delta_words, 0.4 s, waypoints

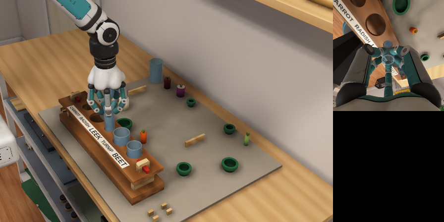R -144 701 995, 2 100 0, 68 -1 -73, 26, tips 0 -21 146, 19 -6 147, 12 16 147, -13 18 146, -21 -7 147. Base. Camera 1729, 2 58 82, 100 -4 0

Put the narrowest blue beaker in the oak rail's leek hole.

R left 1 down 10 tipleft 1 close 14t500508496i487504493m491489493r506489494l514504493 B500500500
